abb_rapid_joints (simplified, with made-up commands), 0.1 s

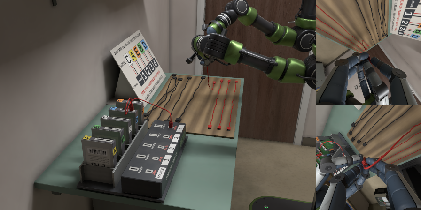R joints -25 -2 123 27 -64 150, 482 38 263, 27 27 -93, -52 -77 -37, 3, tips 0 -14 145, 12 3 147, -12 9 148. L joints 4 -4 113 70 -66 149, 498 52 263, 8 -75 -65, 77 -37 52, 7, tips 0 14 145, 12 -8 147, -12 -12 147. Torso joints 785. Base. Camera 319 1389 690, 24 -87 -43, -97 -26 -2
T_ROB_R: MoveAbsJ [-25.3,-2.3,123.1,26.7,-64.1,149.8], v10, fine, tool0;
T_ROB_R: g_MoveTo 3.0;
T_ROB_R: Set_thumb [0.0,-14.0,145.2];
T_ROB_R: Set_index [11.5,2.9,146.8];
T_ROB_R: Set_middle [-11.5,9.4,148.3];
T_ROB_L: MoveAbsJ [4.2,-4.5,112.8,70.0,-65.5,148.9], v10, fine, tool0;
T_ROB_L: g_MoveTo 6.9;
T_ROB_L: Set_thumb [0.0,14.1,145.4];
T_ROB_L: Set_index [11.5,-8.1,146.6];
T_ROB_L: Set_middle [-11.5,-11.7,146.8];
Set_torso [785.2];
Set_base [0.0,0.0,0.0];

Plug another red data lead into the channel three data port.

T_ROB_R: MoveAbsJ [-25.4,-2.2,123.0,26.7,-64.0,149.9], v10, fine, tool0;
T_ROB_R: g_MoveTo 0.0;
T_ROB_R: Set_thumb [0.0,-3.7,140.9];
T_ROB_R: Set_index [11.5,-6.3,142.6];
T_ROB_R: Set_middle [-11.5,-2.9,143.0];
T_ROB_L: MoveAbsJ [4.1,-4.6,112.8,70.0,-65.3,148.9], v10, fine, tool0;
T_ROB_L: g_MoveTo 1.6;
T_ROB_L: Set_thumb [0.0,8.1,144.4];
T_ROB_L: Set_index [11.5,-7.3,145.8];
T_ROB_L: Set_middle [-11.5,-12.7,147.4];
Set_base [0.0,-0.1,0.0];
